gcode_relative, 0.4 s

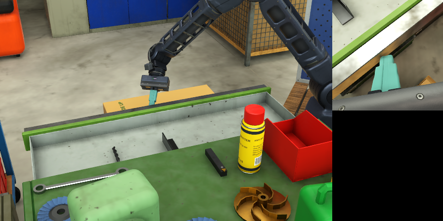R 487 -717 47, 74 20 -65, 26 -97 0, 0. Camera 1775 13 911, -76 -39 -52, -45 89 -2

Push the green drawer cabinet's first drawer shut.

G91 G1 X41.1 Y41.3 Z0.0
